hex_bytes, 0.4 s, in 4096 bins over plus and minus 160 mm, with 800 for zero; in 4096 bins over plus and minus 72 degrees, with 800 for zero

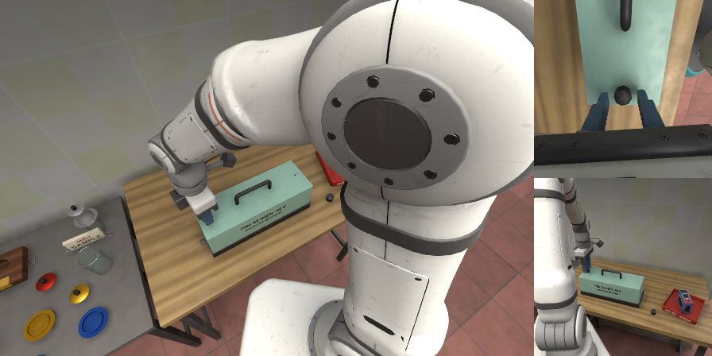R -152 523 294, 0 100 0, 60 0 -80, 38. Base. Head 8 53. Camera 1410, 0 79 61, 100 0 0

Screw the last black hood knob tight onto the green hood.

9578605A38027FF732A87800800800800800
